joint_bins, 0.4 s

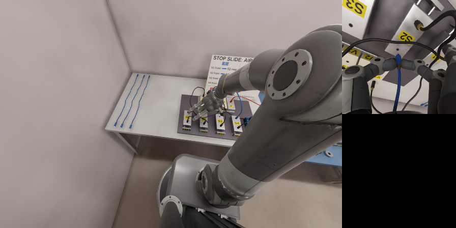R joints -9 8 -9 130 5 41 -147, 479 45 914, 13 14 -98, -57 82 4, 6, tips 0 -16 158, 30 98 175, 0 13 160, -30 103 173. Torso joints 690. Base. Head 13 57. Camera 9 172 1545, 53 12 -84, 22 -98 0

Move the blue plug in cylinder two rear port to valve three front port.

128 126 128 127 125 131 129 0 128 128 128 128 126 129 128 128 128 128 123 130 128 128 128 128 128 128
